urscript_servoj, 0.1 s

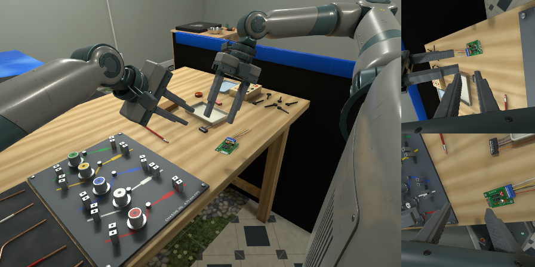R joints -20 98 25 130 114 -64 -101, 429 -340 121, 13 46 -88, -61 -66 -44, 68. L joints 89 10 -82 101 104 -51 72, 477 -237 162, -20 -72 -67, 17 64 -75, 26. Torso joints 583. Camera 161 215 467, 43 -72 -55, -86 -50 -1
servoj([-0.3569, 1.7048, 0.4321, 2.2669, 1.9926, -1.1256, -1.7684]) # right
rq_move(120) # right
servoj([1.5487, 0.1806, -1.4386, 1.7709, 1.8116, -0.8874, 1.2528]) # left
rq_move(203) # left
set_torso([0.583])

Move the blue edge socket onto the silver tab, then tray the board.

servoj([-0.3811, 1.8273, 0.3973, 2.3065, 1.9080, -1.1286, -1.3656]) # right
servoj([1.5503, 0.1811, -1.4366, 1.7697, 1.8162, -0.8912, 1.2510]) # left
set_torso([0.582])
